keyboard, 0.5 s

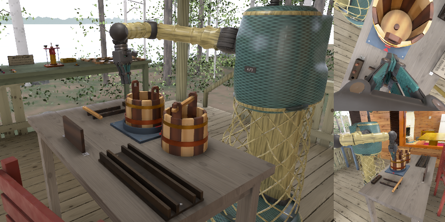R -200 280 1293, 11 99 -9, -68 1 -74, 0. Base. Camera 1271, 0 32 95, 100 -1 0

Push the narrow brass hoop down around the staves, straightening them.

> d9 f38 s9
